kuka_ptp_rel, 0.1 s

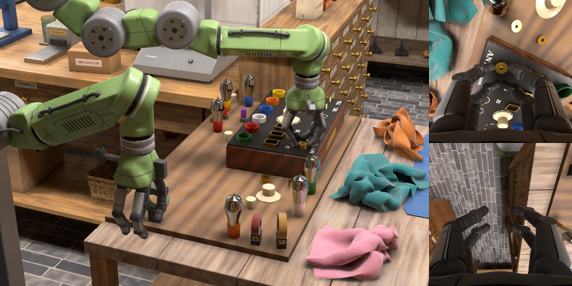R joints -2 -15 90 40 116 153 28, 503 -180 152, 0 0 -100, 0 100 0, 40, tips 18 -28 146, 18 28 146, -18 28 146, -18 -28 146. L joints 16 48 37 5 32 -110 44, 654 379 104, -3 6 -100, -91 -41 0, 20, tips 18 20 146, 18 -17 147, -18 -6 147, -18 8 147. Torso joints 747. Base. Camera 1036 -1121 821, -34 84 -43, 93 38 0

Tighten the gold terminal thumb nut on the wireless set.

R: GRIP(40.1)
L: GRIP(9.1)
L: SET_thumb({thumb_x 0.0, thumb_y -7.0, thumb_z -2.0})
L: SET_index({index_x 0.0, index_y 11.3, index_z -3.9})
L: SET_middle({middle_x 0.0, middle_y 7.7, middle_z -4.8})
L: SET_ring({ring_x 0.0, ring_y -5.7, ring_z -4.8})
